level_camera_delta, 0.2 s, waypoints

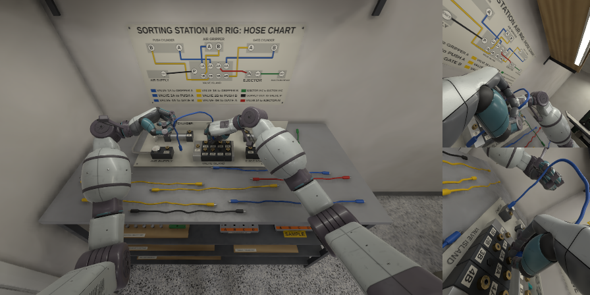R -32 580 640, -22 88 41, -97 -24 -1, 0, tips 20 51 151, 34 65 153, 8 72 155. L -178 421 531, 92 21 -32, -37 21 -91, 0, tips 24 -47 134, 28 -65 136, 9 -56 78. Base. Head 0 45. Camera 663, 0 71 71, 100 0 0

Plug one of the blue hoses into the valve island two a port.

R502504502499500508500t504517494i497492497m500488494 L500501501500500500500t504478486i505521485m500500501 B500500500
